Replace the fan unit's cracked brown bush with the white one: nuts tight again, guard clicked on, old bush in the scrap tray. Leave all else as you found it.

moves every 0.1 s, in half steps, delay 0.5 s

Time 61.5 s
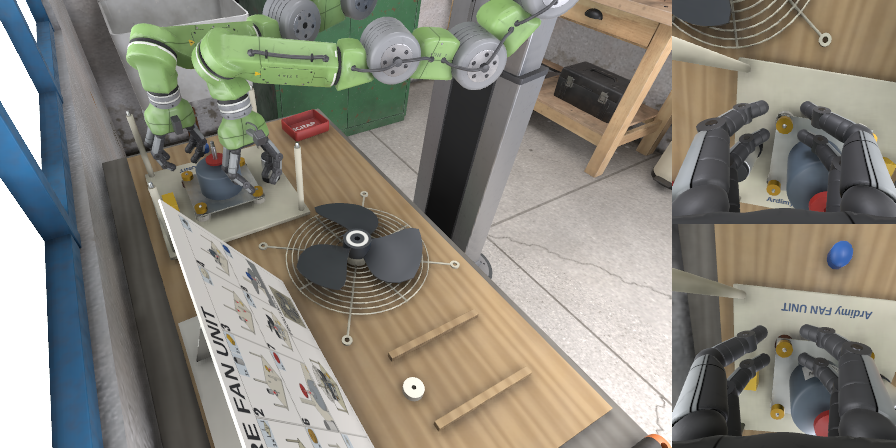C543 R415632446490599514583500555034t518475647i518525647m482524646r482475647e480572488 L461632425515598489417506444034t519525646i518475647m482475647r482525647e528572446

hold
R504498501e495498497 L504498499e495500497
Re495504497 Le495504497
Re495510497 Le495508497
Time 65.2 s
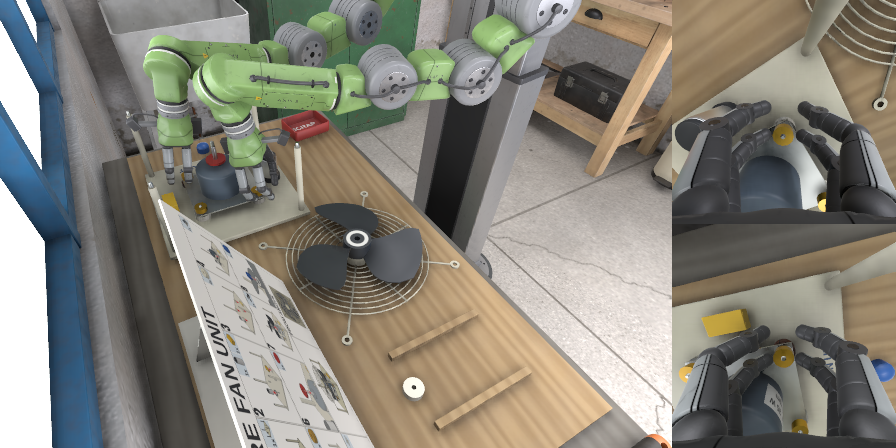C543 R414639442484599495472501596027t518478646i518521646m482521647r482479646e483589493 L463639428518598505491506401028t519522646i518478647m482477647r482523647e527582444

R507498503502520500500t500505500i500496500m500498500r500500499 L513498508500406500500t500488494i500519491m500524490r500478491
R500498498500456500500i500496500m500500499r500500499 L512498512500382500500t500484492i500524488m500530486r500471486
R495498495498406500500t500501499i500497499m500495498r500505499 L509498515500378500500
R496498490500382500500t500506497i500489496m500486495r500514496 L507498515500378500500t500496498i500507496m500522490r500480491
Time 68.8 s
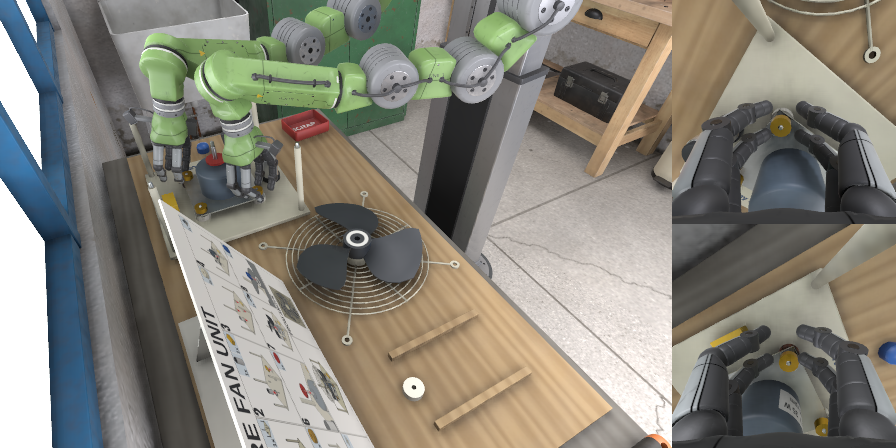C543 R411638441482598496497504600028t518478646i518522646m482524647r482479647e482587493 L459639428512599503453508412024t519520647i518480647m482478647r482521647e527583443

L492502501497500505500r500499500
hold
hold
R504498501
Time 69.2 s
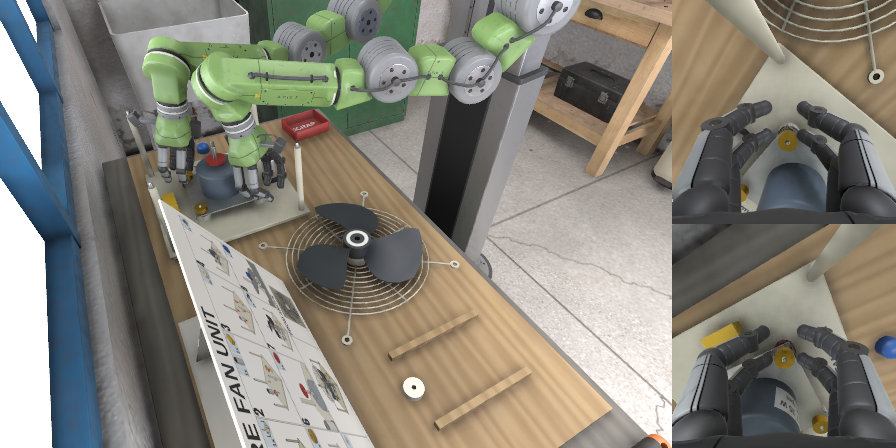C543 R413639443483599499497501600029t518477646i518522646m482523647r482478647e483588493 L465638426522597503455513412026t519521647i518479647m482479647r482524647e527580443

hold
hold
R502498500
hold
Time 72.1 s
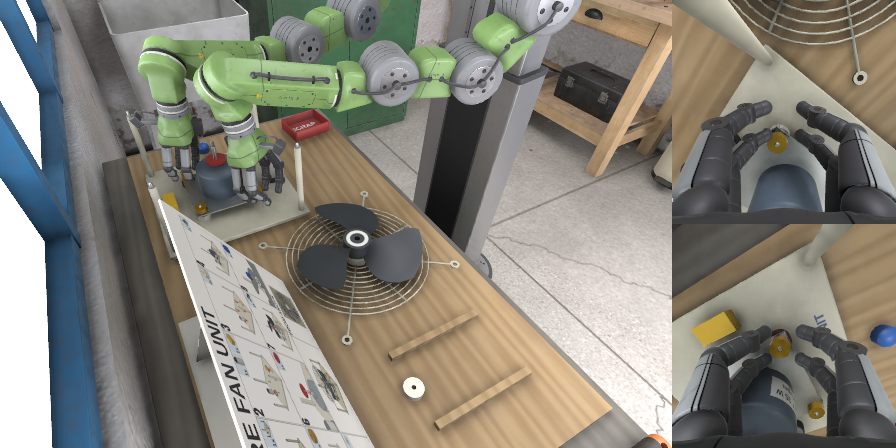C543 R416639444490600502497498600025t518479647i518521647m482520647r482477647e482585492 L464639423520598497454506412025t519521647i518479647m482479647r482521647e528582444

R556498509506500477500m500499500 L506504475482502501500m500499500
R547500490493500481500 L473504494493500517500
R517500479483500495500 L457502519508500523500
R477498482486500513500 L473498531516498513500m500504499
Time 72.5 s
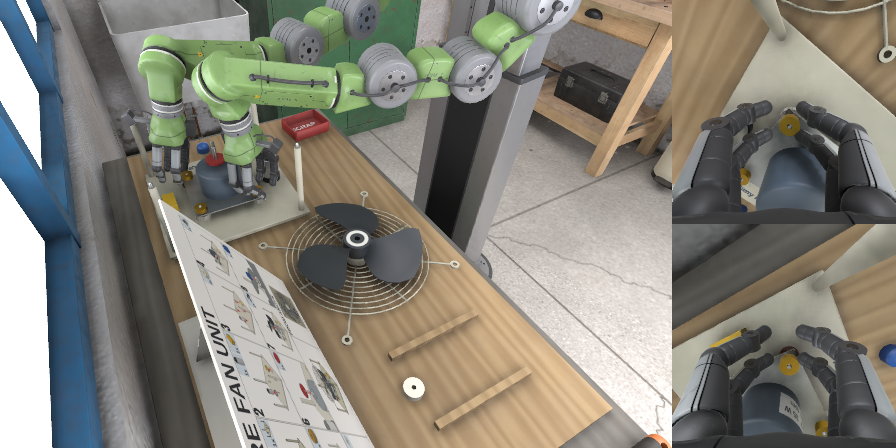C543 R410638441482598496497504600025t518479647i518521647m482524647r482480647e481586492 L461638429515599507454513412025t519520647i518479647m482479647r482521647e527582443

R452496492496500523500 L501494528518498499500m500506499
R459494511508500521500 L534494507505500483500
R488496524515500508500 L550494482492502477500m500501500
R528500524514500489500 L535498470484502487500
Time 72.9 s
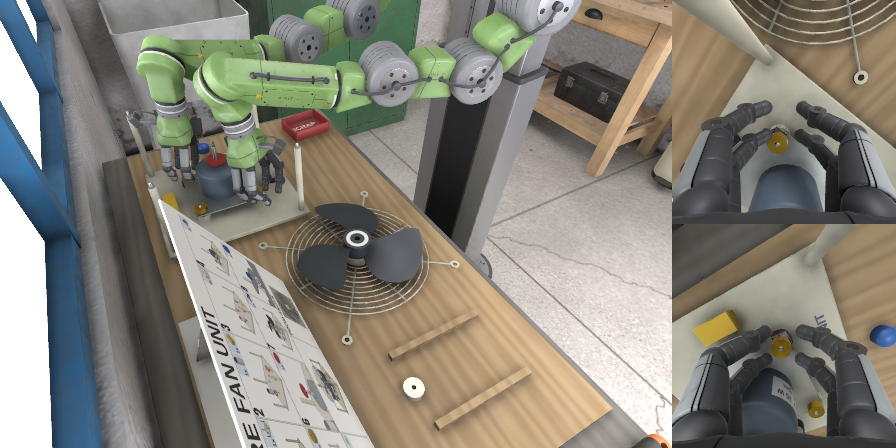C543 R417639443491600501497499600025t518479647i518521647m482521647r482478647e481585492 L463639424518598497454506412025t519520647i518479647m482476647r482521647e528583444

R555498511504502477500 L508502472484502503500
R547500490493500481500r500502499 L473502494495500517500
R518498477485498492500r500504499 L457504519508498523500
R476496480486498511500 L471498531514498514500m500503499
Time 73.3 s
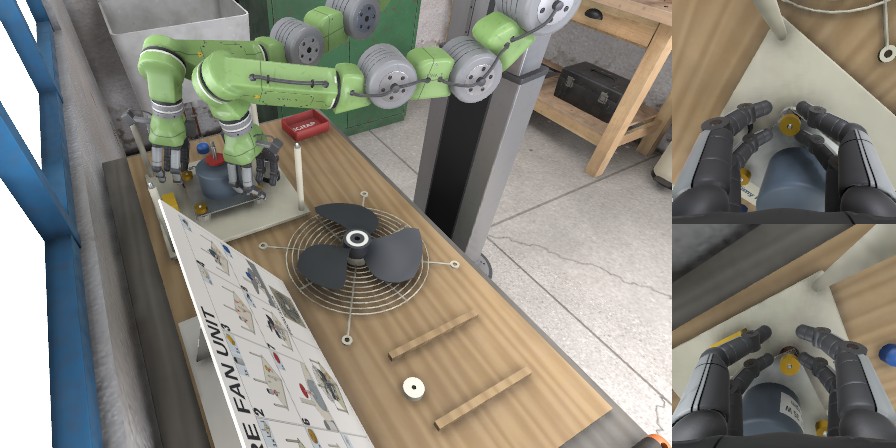C543 R410638441481598497497502600025t518479647i518521647m482523647r482479647e481586492 L462638429517598506454513412025t519520647i518479647m482480647r482523647e527582443

R450498494494500523500 L501494528516498497500m500506499
R458496513508502521500 L534494507507500483500m500502500
R488498524515502508500 L550494482494502477500
R528498522514500489500m500498499r500499500 L535500470484502487500
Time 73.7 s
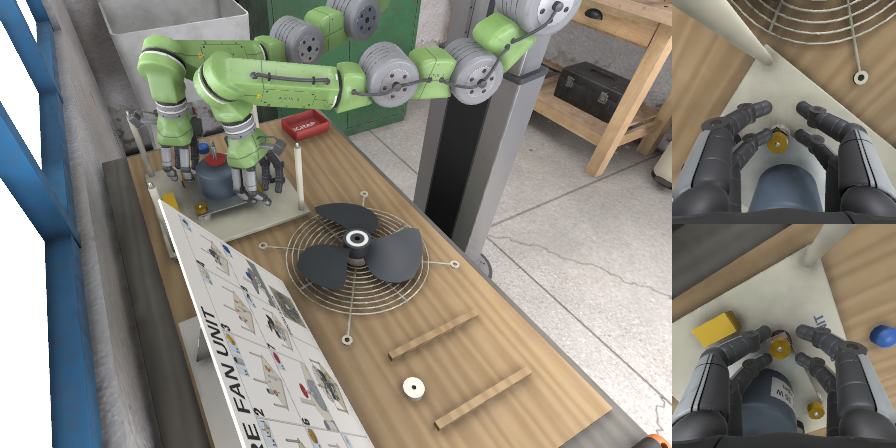C543 R417639443491600501497499600025t518479647i518521647m482521647r482478647e482585492 L463639424518598498454506412025t519520647i518479647m482476647r482521647e528583443

R556498509504500477500 L506502473482502503500
R549498490493500481500 L473502494493500517500
R519498479485500492500r500504499 L459504521508500523500
R476496480486500513500r500502500 L473498533516498513500m500504499
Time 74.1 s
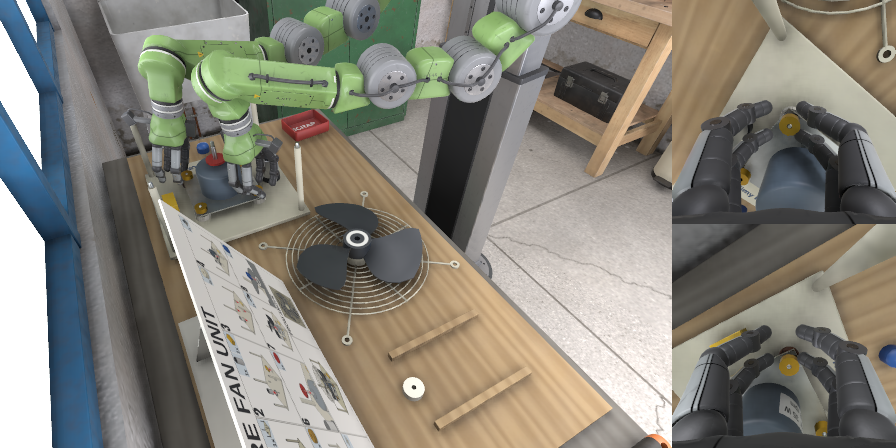C543 R410639442481598497497502600025t518479647i518521647m482522647r482480647e481586492 L462638429517598506454513412025t519520647i518479647m482480647r482523647e527582443

R450498494494500523500r500501500 L501494528518498499500m500506498
R458496513508500521500 L531494505506500485500m500502499
R488498524517502507500m500494499e497494494 L547494480492502477500e498462498
R530498521514500489500m500498500 L535500470484502487500r500498499
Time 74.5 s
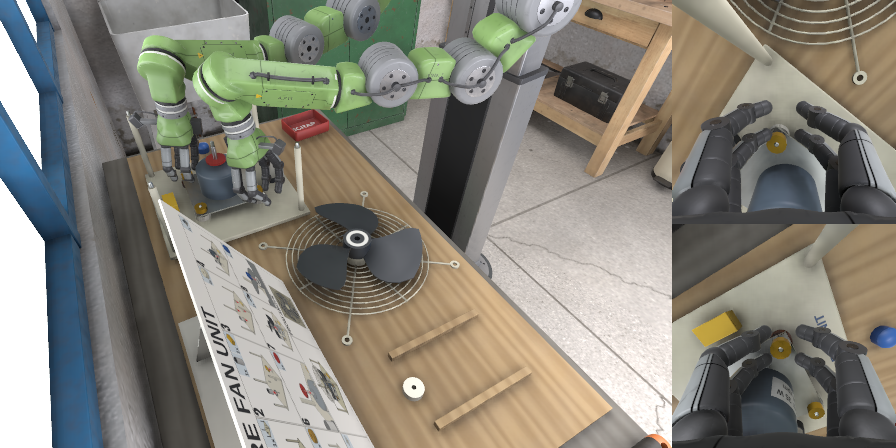C543 R417639443491600501497499600025t518479647i518521647m482520646r482478647e482585492 L463639424518598497454506412025t519520647i518479647m482476648r482521647e527583443

R556498509504500477500 L508502472482502503500m500499500r500496499
R547498490493500481500 L475504496495500517500
R517498479485500492500 L457502519508498523500
R476498480486500511500 L471498531516498513500
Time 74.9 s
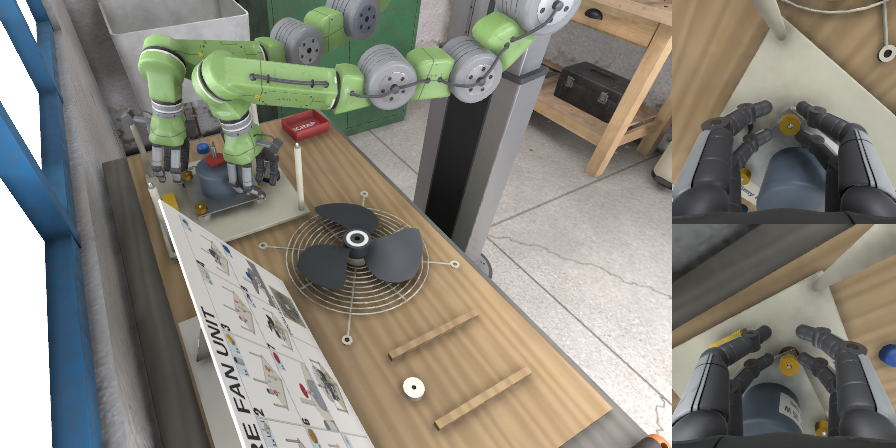C543 R410638442481598497497502600025t518479647i518521647m482523647r482479647e481586492 L462638429516598506454513412025t519520647i518479647m482480647r482523647e527583443

R450498492494500523500 L501494528518498497500m500506499
R460496513508500521500 L534492507505500483500m500503500
R488496524515500508500m500494499 L548494482492502477500m500501500
R530498521512500490500 L535500470484502487500
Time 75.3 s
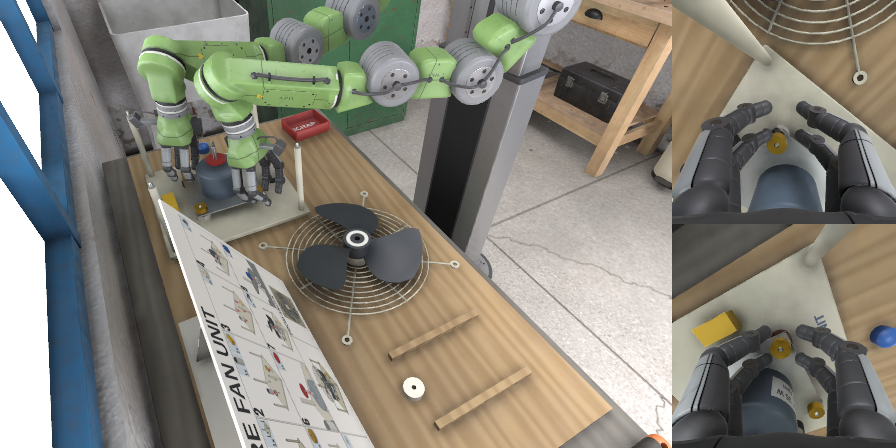C543 R417639443491600501497499600025t518479647i518521647m482521647r482478647e481586492 L463639424517598497454506412025t519520647i518479647m482476647r482521647e528582443

R555498511507500479500t500498500i500501500m500501500r500499500 L508502472482502503500
R534500498496500490500r500500499 L475502496493500517500
R496500490491500510500r500502499 L458504517506500523500t500502500i500498500m500498500r500501500
R484500490494500513500i500501500 L479500520506500509500
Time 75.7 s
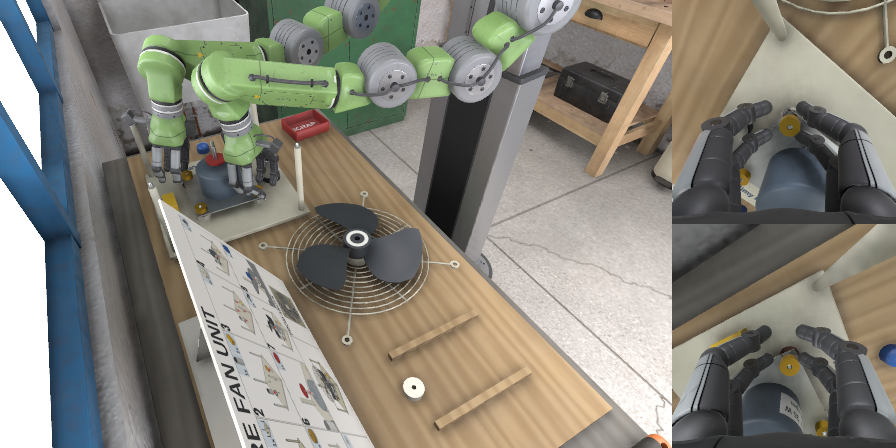C543 R410638442481598497497502600025t518479647i518521647m482523647r482479647e481587492 L462638429517598506454513412025t519520647i518479647m482479647r482523647e527582443

L512498508498500490500m500504499
R500500500 L521498503496500488500r500501500
L512498500497500494500m500501500
hold
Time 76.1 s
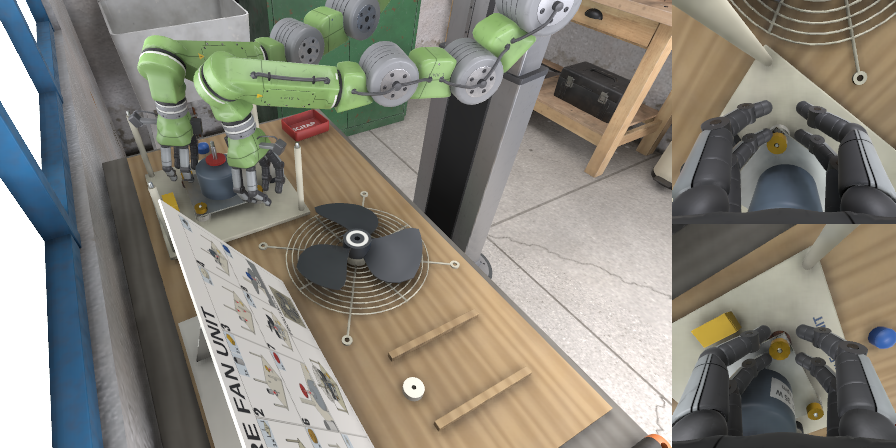C543 R416639444489599503497497600027t518478647i518521647m482521647r482477647e482587492 L464639423519598496454506412025t519520647i518479647m482479647r482521647e528583444

L504496501
R504498501498500498500t500501500i500499500m500499500 L502498502502500502500t500499500i500501500m500501500r500499500
R510496496495500493500t500505499i500494498m500493498r500506498 L495496507509500507500t500495498i500506498m500506498r500494498
R511494490494500489500t500502500i500498500m500499500r500501500 L488494512514498510500t500498500i500502500m500501500r500499500
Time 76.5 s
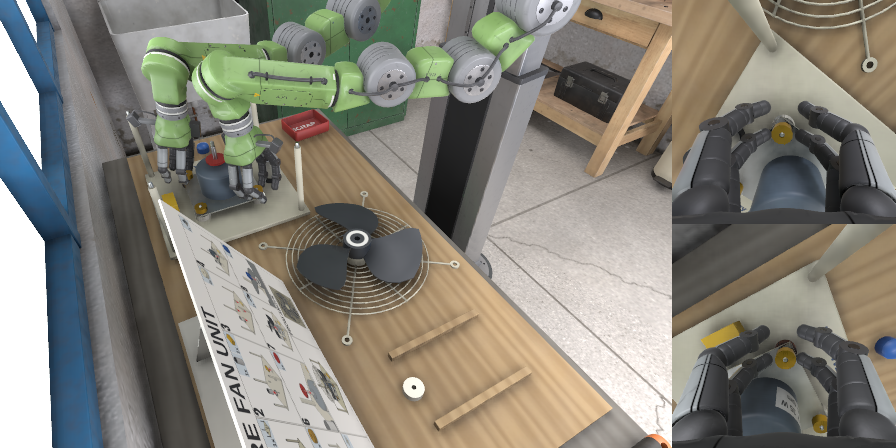C543 R413639442483599499497500600029t518477647i518522647m482522647r482478647e483589492 L462639426518598498454506412029t519522647i518477647m482478647r482522647e527582444

R492494489494500501500 L490494516515498508500
R473494494496500515500i500502501m500498499 L504496513510500500500
R476496512507500515500 L530496495500500488500t500501500
R494496525515502506500m500493498 L547496478490502479500
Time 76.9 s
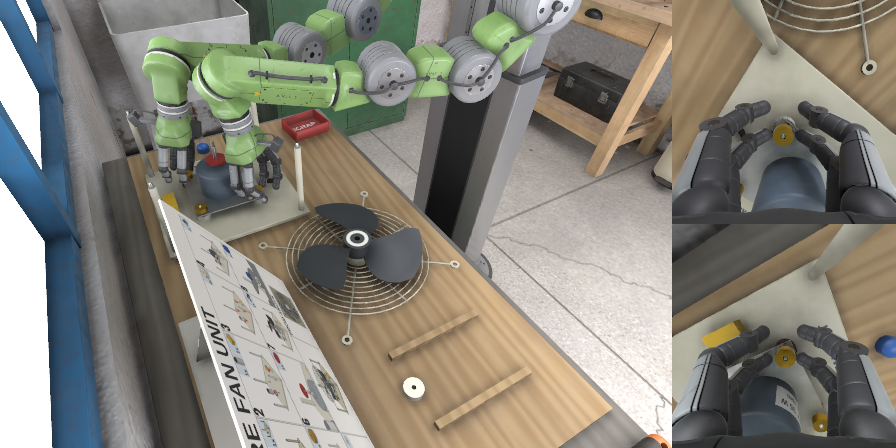C543 R413639442483599499497500600029t518477647i518522647m482522647r482478647e483589492 L462639426518598497454506412029t519522647i518477647m482478647r482522647e527582444

R528500522514502487500m500498500 L533502468484502487500r500496499
R554500507504500477500 L504504473482502503500r500494499
R547500490493500481500 L473504494493500517500r500498500
R519498479485498492500r500504499 L459502521508500523500
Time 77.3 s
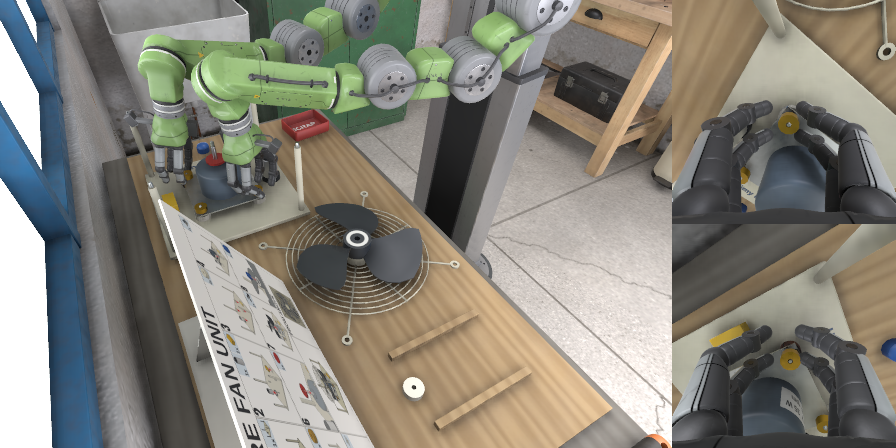C543 R411638441483598495497504600024t518480647i518520647m482526648r482479646e481588492 L460638429514599507454513412025t519520647i518480647m482480647r482521647e527583443

R476496480486498511500r500502500 L473496533516498513500m500504499
R450498492494500523500r500501500 L501494528518498497500
R460496513508502521500 L533494505507500483500
R488496524515502508500m500494499 L547494480492502477500
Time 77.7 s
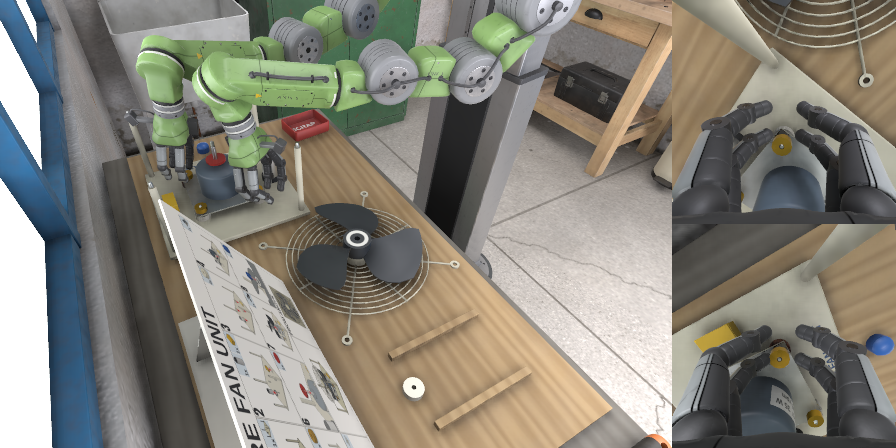C543 R413638444486599503497497600025t518480647i518521647m482520646r482475647e481586492 L466638424522598499454509412025t519521647i518479647m482479647r482522647e528581443

R530498521514500489500m500498499 L535500470484502487500r500497499
R556498509506500477500 L508502474482502503500r500495498
R549500490493500481500 L475502494493500517500r500498499
R517498479483500495500 L459502519508500523500
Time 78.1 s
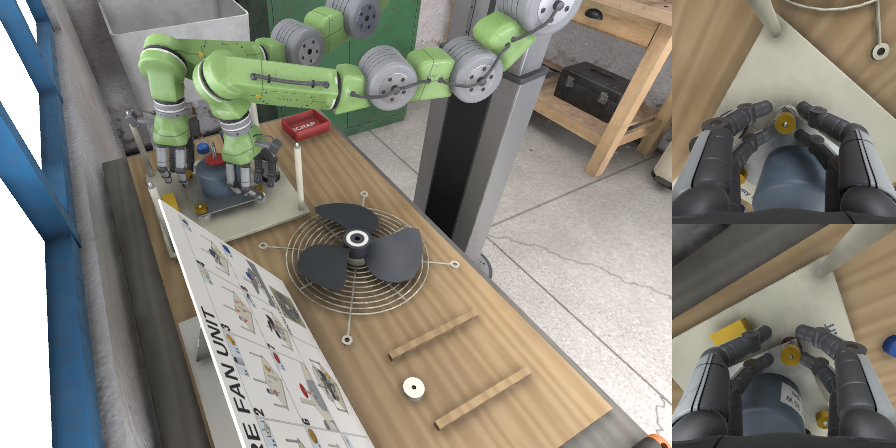C543 R412638441484599495497504600025t518480647i518521647m482526648r482479647e481587492 L460638429514599506454512412025t519521647i518479647m482479647r482521647e527583443

R477498482486500511500 L471496531516498513500
R450498492496500523500 L501494528518498499500
R460496513508500521500m500499500 L534494507506500485500
R488496524515500508500m500494500 L550494482492502477500r500501500
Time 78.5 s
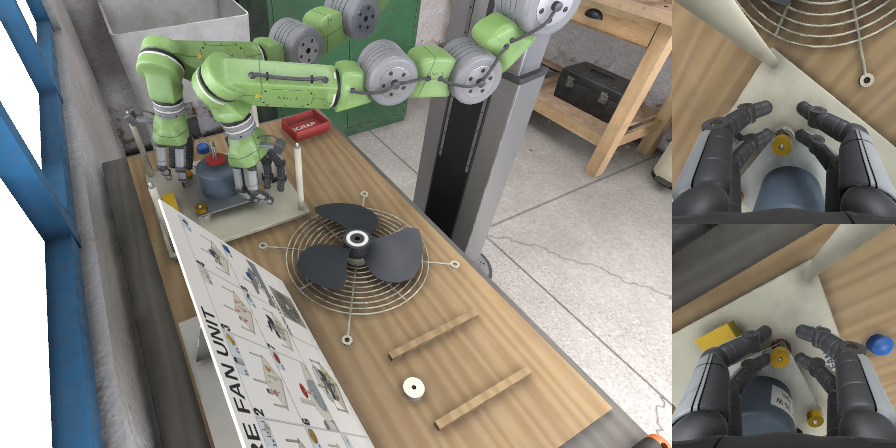C543 R415638444489599503497497600025t518480647i518521647m482520646r482476647e481586492 L465638424521598497454508412025t519521647i518479647m482479647r482521647e528581443

R528498522514500489500m500497500 L535500470483500485500
R556498509504500477500m500499500 L506504473482500501500r500495499
R549500490493500481500 L473504494493502517500r500498500
R517498479485500492500 L459502519508500525500
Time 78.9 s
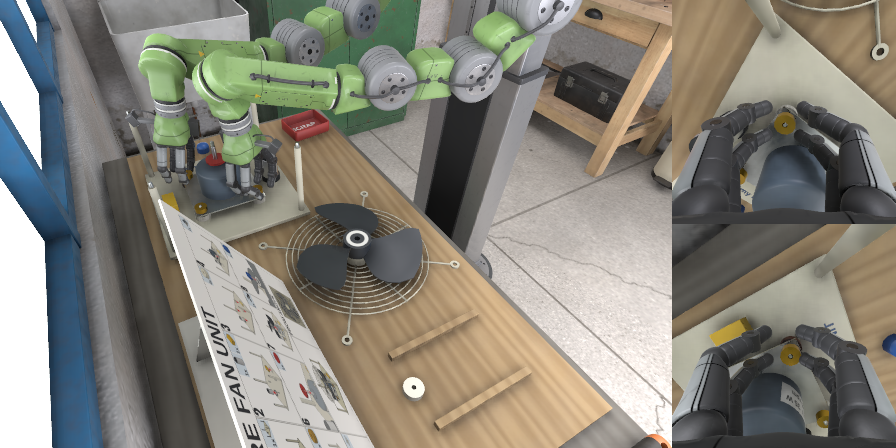C543 R412638441484599495497504600025t518480647i518521647m482525647r482479647e481587492 L460638429513599506454512412025t519521647i518479647m482479647r482520646e527584443

R476496480486500511500 L473496533517498515500
R450496492494500523500 L501494528518498497500m500506499
R460498513508500521500 L534494507507500483500m500502500
R488498524515502508500m500494499e499498496 L547494480492502477500e497462496
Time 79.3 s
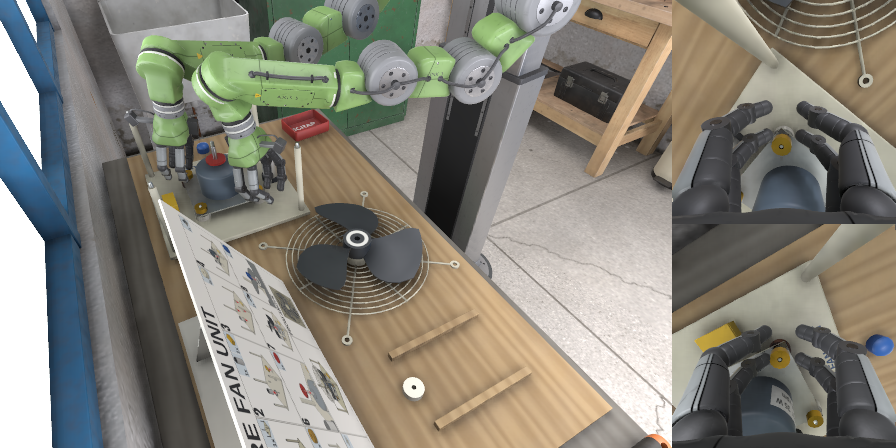C543 R413638444486599503497496600025t518480647i518521647m482520647r482476648e481586492 L465638424522597499455509411025t519521647i518479647m482479647r482522646e527582443

R530498523514502489500 L535500468484502487500m500499500
R555496511507500479500t500498500i500502500m500501500r500499500 L506502473482502503500r500495499
R534500498496498490500 L475502496493500517500
R496500490491498510500 L459502519506500521500t500501500i500498500m500498500r500501500
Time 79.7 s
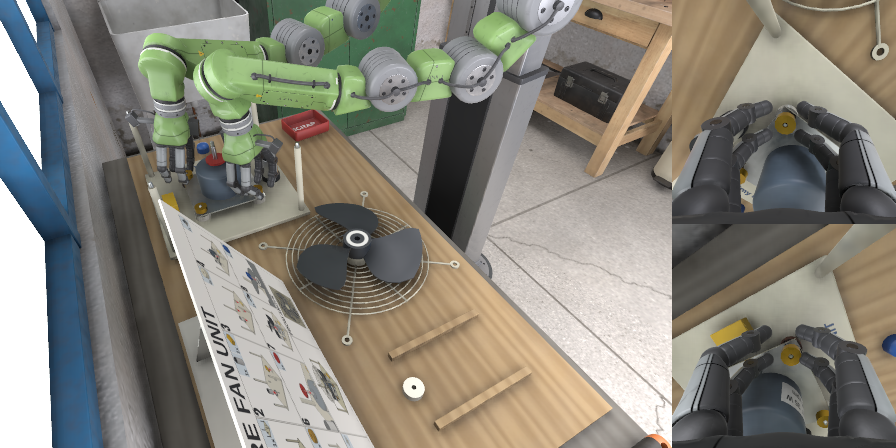C543 R412638441484599495497504600025t518480647i518521647m482526647r482479647e481587492 L460638429513599506454511412025t519521647i518479647m482479647r482521647e527584443

R486502490494500513500 L479500520506500509500
L512498508497500492500t500501500m500504499
R500500500498500500500 L522498500496500488500
Lm500501500
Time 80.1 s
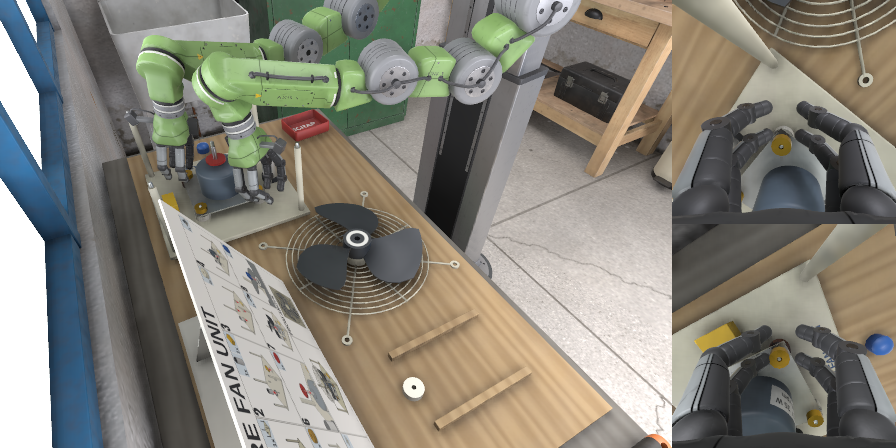C543 R415638444488599503497496600026t518479647i518521647m482521647r482476648e481587492 L465638423521598497454508412025t519521647i518479647m482479647r482521647e528581443

hold
L504498501
R504498499t500501500i500499500m500499500r500501500 L503498504i500501500m500501500r500499500
R509498494497500494500t500504499i500494498m500494498r500506498 L493498507507498505500t500496499i500506498m500506498r500494498
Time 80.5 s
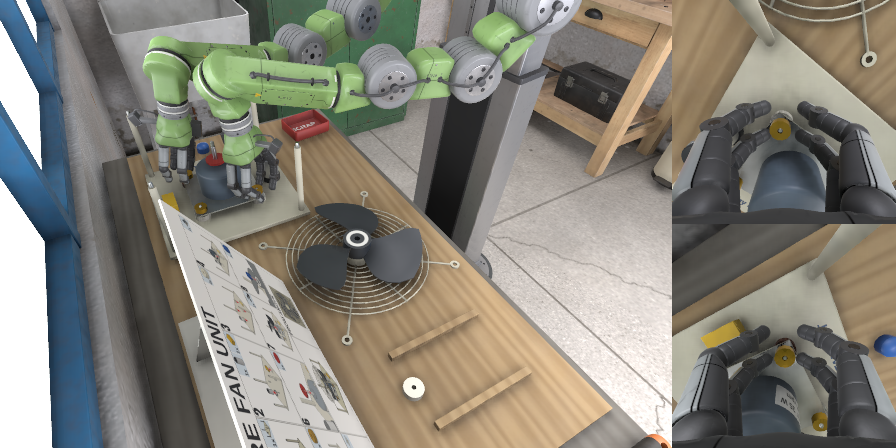C543 R414639442483599499497500600029t518478647i518522647m482522647r482478647e483590492 L460639426514599499453506412028t519522647i518478647m482477647r482522647e527583444

R511496490494500489500t500501500i500498500m500499500r500501500 L486496513514498510500t500499500i500502500m500501500r500499500
R490494491494500501500m500499500 L490494514515498508500t500496499i500506498m500506498r500495498
R471492495496500515500 L504494513512500502500t500501501i500498501m500498501r500502501
R475494510507500515500m500495499 L530494497500500490500
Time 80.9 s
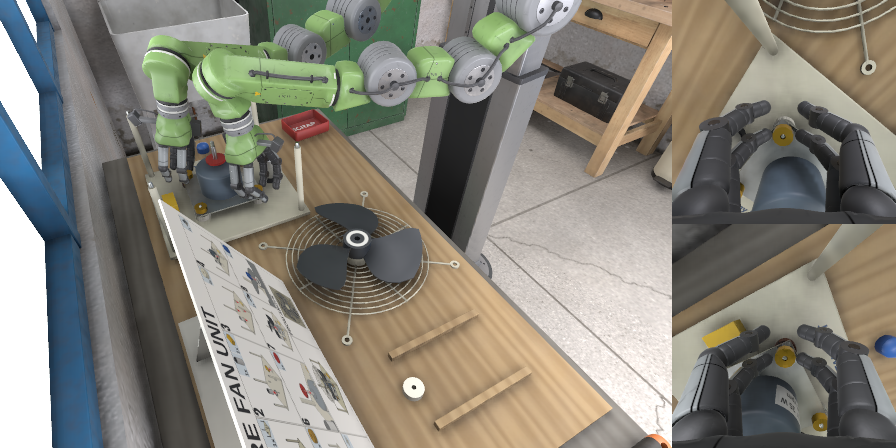C543 R414639442483599499497501600029t518478647i518523647m482522647r482478647e483590493 L463639426518598498453507412028t519522647i518478647m482478647r482522647e527582444

R494496525515502506500m500493499 L545496480490502479500t500503501i500496501m500495501r500504501
R530500523514502487500m500498499 L526504484486502488500t500502500m500497500
R553500511507500479500t500499500i500502500m500501500r500498500 L493506495487510504500t500496500i500503500m500503500r500498499
R532500497496500490500r500501499 L481504497491550510500t500496499i500504499m500505499r500495499
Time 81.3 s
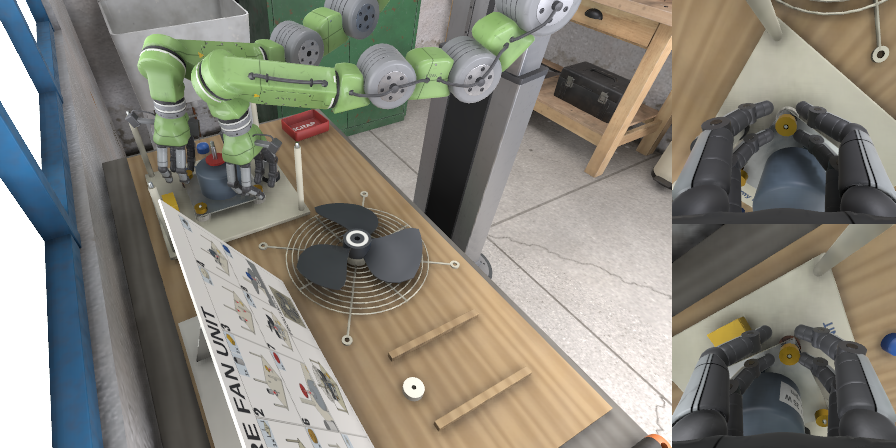C543 R414639441487599496497503600024t518480646i518520646m482524647r482481646e481588492 L460638428514599504454510412023t519520646i518481646m482481646r482520646e527583443

R496500490491502510500t500499500m500502500 L487502494497586505500t500491497i500512496m500512496r500488496
R487500494494514513500 L495502495500574500500t500498500i500502500m500499500r500495500
R496502501497532507500 L499500496500536500500m500501500r500499500
R503502508500568500500 Lt500496499i500506498m500510497r500490497
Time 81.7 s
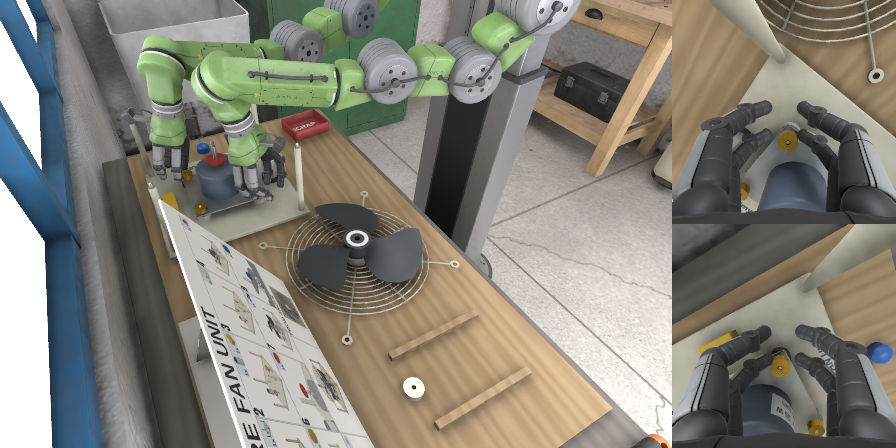C543 R411638444483599503498497600025t518479647i518520647m482520647r482477647e481587492 L465638426522598502454512412027t519522647i518479647m482478647r482524647e527580443

R506498511500600500500t500503500i500497500m500498500r500502500 L504500499500494500500t500488495i500517493m500520492r500481492
R510496512500618500500t500505500i500495500m500495500r500505500 L509500503500454500500t500488494i500518492m500521491r500480492
R512498512500614500500i500495500 L512498508498410500500t500506502i500492503m500501501r500498501
R510498509500574500500t500501500i500498500m500499500r500501500 L512498512498384500500
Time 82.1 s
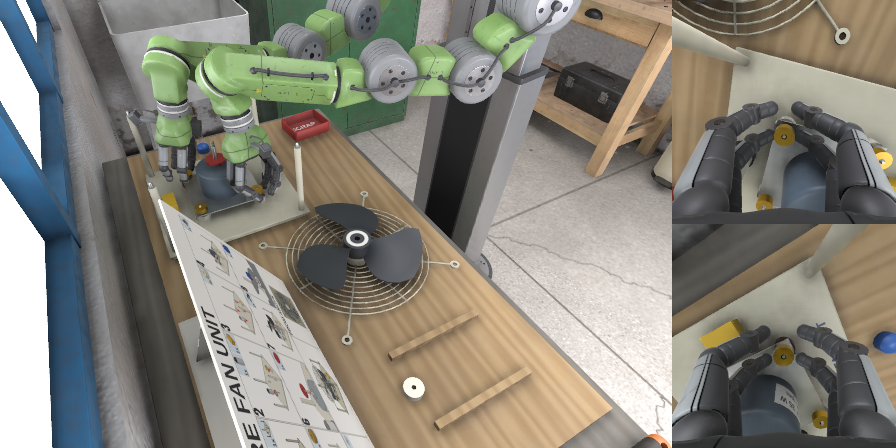C543 R414639443484599500499500600028t518478647i518522647m482522647r482477646e483589492 L462639425516598491423507437013t519515645i518486645m482482646r482520646e528581446

Rt500504498i500493497m500493497r500507497 L510498512500382500500
Rt500509496i500486494m500486494r500514494 L506498513502388500500m500503500r500497500
R504496501500492502500t500513495i500482492m500481492r500519492 L504494513500400500500i500498501r500496500
R500494498500452502500t500511495i500484493m500478491r500521491 L504492510500428500500m500505499
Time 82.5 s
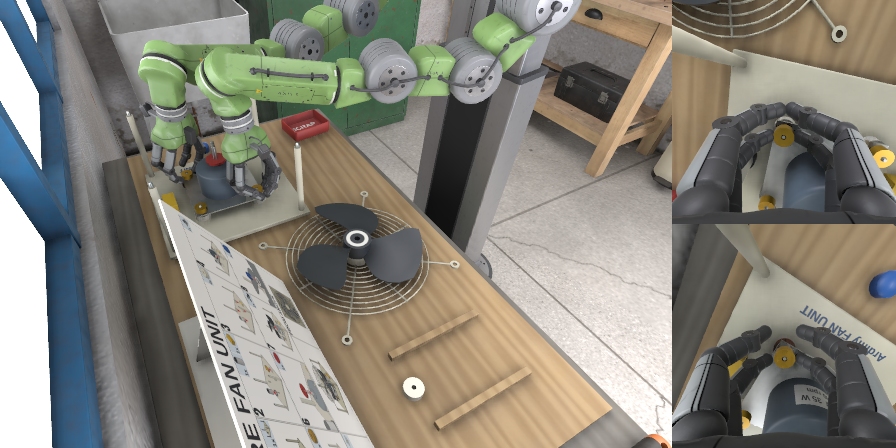C543 R414639445486599510561501579024t518481647i518520647m482520646r482479646e481585489 L462639425517598492426507434000t519508643i518496641m482483645r482518645e527582446

R497494494500410500500t500506498i500492497m500480492r500520492 L505492505500458500500
R496494490500386500500t500491504i500513506m500499501r500501501 L505492503500482500500r500495499
R498494488500382500500i500513506r500501502 Lm500506498
R502494488500388500500 Lm500507498r500495498
